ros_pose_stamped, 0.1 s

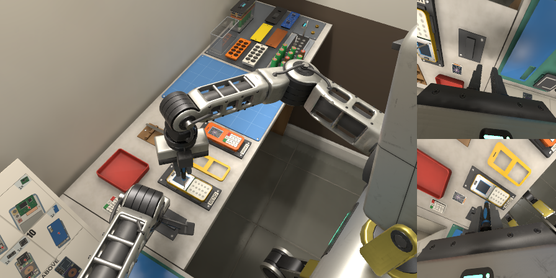R 456 28 111, 0 0 -100, -57 -82 0, 16. L 428 177 61, 20 -7 -98, -22 97 -11, 20. Base. Camera 160 307 759, 38 -48 -79, -76 -65 3
right_pose: {position: {x: 0.4560, y: 0.0282, z: 0.1107}, orientation: {x: 0.955, y: -0.297, z: 0.001, w: 0.001}}
right_gripper: {position: 0.0157}
left_pose: {position: {x: 0.4280, y: 0.1771, z: 0.0607}, orientation: {x: -0.114, y: 0.988, z: -0.045, w: 0.094}}
left_gripper: {position: 0.0205}
base: {forward: 0.0000, left: 0.0000, turn_left: 0.000}

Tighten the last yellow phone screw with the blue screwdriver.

right_pose: {position: {x: 0.4563, y: 0.0302, z: 0.1107}, orientation: {x: 0.999, y: -0.044, z: 0.001, w: 0.001}}
right_gripper: {position: 0.0000}
left_pose: {position: {x: 0.4281, y: 0.1771, z: 0.0607}, orientation: {x: -0.114, y: 0.988, z: -0.045, w: 0.094}}
base: {forward: -0.0001, left: 0.0000, turn_left: 0.000}
